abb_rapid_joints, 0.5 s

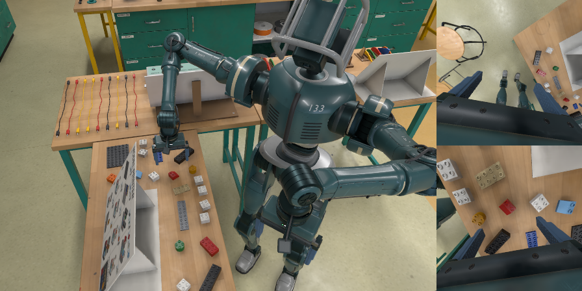R joints 48 101 -81 128 -106 61 -13, 252 -417 72, 0 -1 -100, 72 -70 0, 110. L joints 116 27 -101 73 -68 98 -135, 530 160 371, 0 0 -100, 0 -100 0, 110. Torso joints 490. Base. Camera 935 243 1044, -61 -39 -69, -55 84 1
T_ROB_R: MoveAbsJ [47.6,100.6,-80.5,128.2,-105.9,60.7,-13.1], vmax, fine, tool0;
T_ROB_R: g_MoveTo 110.0;
T_ROB_L: MoveAbsJ [116.5,27.4,-101.1,72.7,-68.1,98.3,-135.3], vmax, fine, tool0;
T_ROB_L: g_MoveTo 110.0;
Set_torso [490.2];
Set_base [0.0,0.0,0.0];

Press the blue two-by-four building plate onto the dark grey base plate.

T_ROB_R: MoveAbsJ [47.5,103.8,-80.5,126.6,-102.8,59.4,-18.3], vmax, fine, tool0;
T_ROB_R: g_MoveTo 71.5;
Set_base [0.0,0.1,0.0];
